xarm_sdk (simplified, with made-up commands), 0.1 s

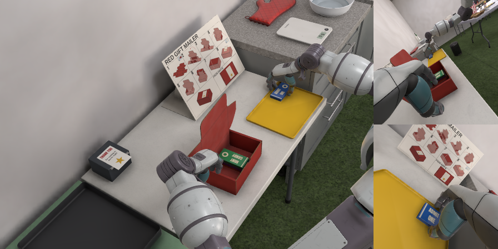R 656 -510 27, 3 -8 -100, 100 2 3, 57, tips 22 23 153, 29 105 154, 6 94 155. L 595 159 144, 1 -17 -98, -6 98 -17, 59, tips 21 -18 153, 30 -98 154, 6 -98 155. Base. Camera 22 942 1338, 46 -55 -69, -81 -58 -8
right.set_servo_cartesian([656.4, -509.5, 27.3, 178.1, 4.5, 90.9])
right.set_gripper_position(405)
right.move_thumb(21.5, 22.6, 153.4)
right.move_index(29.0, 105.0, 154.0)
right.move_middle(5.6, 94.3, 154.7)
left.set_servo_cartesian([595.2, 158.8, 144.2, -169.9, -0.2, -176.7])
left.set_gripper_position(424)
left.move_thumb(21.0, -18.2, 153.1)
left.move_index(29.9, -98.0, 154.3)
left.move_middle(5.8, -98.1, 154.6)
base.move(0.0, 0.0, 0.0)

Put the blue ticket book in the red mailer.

right.set_servo_cartesian([654.5, -509.9, 17.8, 179.8, 4.5, 91.1])
right.set_gripper_position(302)
right.move_thumb(21.6, 24.4, 152.9)
right.move_index(29.6, 100.6, 154.6)
right.move_middle(5.6, 92.1, 154.5)
left.set_servo_cartesian([596.8, 157.7, 145.2, -170.0, -0.1, -176.7])
left.set_gripper_position(425)
left.move_thumb(21.1, -18.6, 153.1)
left.move_index(29.9, -98.2, 154.3)
left.move_middle(5.8, -98.2, 154.5)
base.move(-0.1, -0.1, 0.0)
